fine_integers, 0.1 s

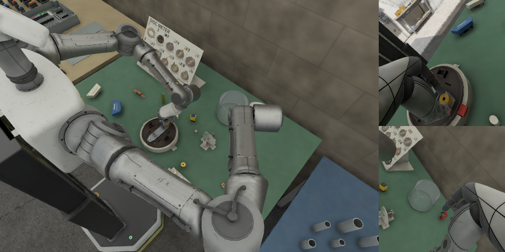R 524 -440 312, 0 0 -100, 87 50 0, 54, tips 11 2 134, 16 99 135, 7 47 80, -11 43 71. L 431 -80 68, 0 0 -100, 82 -58 0, 9, tips 16 -34 134, 16 -70 135, 7 -48 69, -11 -45 60. Base. Camera 28 -598 1044, 40 36 -84, 68 -73 1
52435,-43970,31172,-15668,-27172,-23,5434,1073,241,13363,1638,9920,13539,686,4669,8016,-1076,4340,7091,43052,-7980,6785,-27868,-14474,46,885,1586,-3413,13399,1637,-7049,13527,710,-4787,6856,-1067,-4543,6039,0,0,0

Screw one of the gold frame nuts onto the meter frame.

52501,-43883,31186,-15671,-27176,-9,5453,1070,226,13364,1641,9935,13538,687,4713,7996,-1077,4345,7034,43045,-7864,6833,-24035,-20180,-9,962,1592,-3336,13380,1612,-7022,13555,703,-4799,6845,-1069,-4494,6086,-3,0,1
